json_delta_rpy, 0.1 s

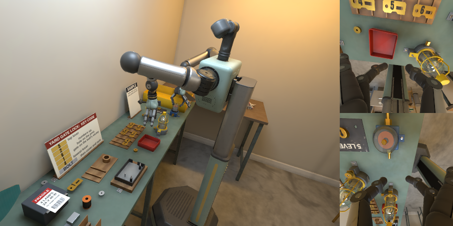R 366 -236 145, -5 17 -98, -96 -27 1, 41, tips 0 -30 145, 23 103 129, 0 29 146, -23 103 129. L 357 150 171, -17 -5 -98, 24 -97 1, 39, tips 0 30 144, 23 -101 131, 0 -27 146, -23 -103 129. Base. Camera -190 1159 824, 35 -82 -46, -87 -47 16

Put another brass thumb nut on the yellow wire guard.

{"right": {"position": {"x": 0.1, "y": 0.5, "z": 0.1}}, "left": {"position": {"x": -0.4, "y": 17.2, "z": -6.8}, "rotation": {"roll": 0.3, "pitch": -0.1, "yaw": 8.0}}}
